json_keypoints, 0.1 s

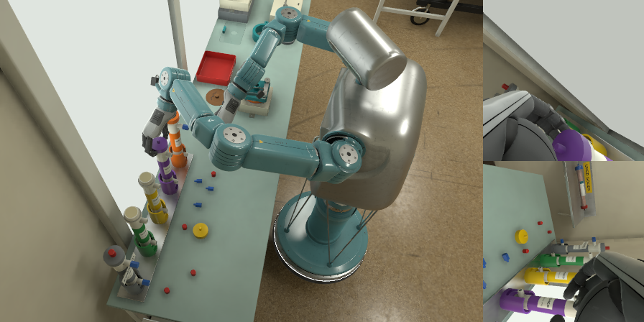R 494 161 259, 60 14 -79, -21 98 1, 14, tips 18 27 107, 17 67 107, 6 44 74. L 611 303 281, -1 0 -100, -18 -98 0, 48, tips 15 -14 125, 21 -77 126, 4 -77 126. Base. Camera 136 873 1254, 18 -52 -83, -93 -37 3
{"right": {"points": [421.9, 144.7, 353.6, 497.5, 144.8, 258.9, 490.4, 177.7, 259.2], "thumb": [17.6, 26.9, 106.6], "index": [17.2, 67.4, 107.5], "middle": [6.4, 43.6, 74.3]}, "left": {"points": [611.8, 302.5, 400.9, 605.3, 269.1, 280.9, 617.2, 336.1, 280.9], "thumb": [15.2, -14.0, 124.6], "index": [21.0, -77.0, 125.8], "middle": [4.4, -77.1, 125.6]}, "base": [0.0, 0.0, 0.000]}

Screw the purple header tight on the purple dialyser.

{"right": {"points": [421.8, 144.8, 353.6, 497.5, 144.8, 259.0, 490.3, 177.8, 259.3], "thumb": [17.6, 27.0, 106.7], "index": [17.0, 66.8, 107.1], "middle": [6.4, 43.7, 74.0]}, "left": {"points": [611.7, 302.7, 400.7, 601.6, 279.6, 280.7, 620.8, 326.2, 280.7], "thumb": [16.7, -36.3, 120.6], "index": [21.0, -63.8, 123.2], "middle": [4.4, -70.5, 124.0]}, "base": [-0.1, 0.1, 0.000]}
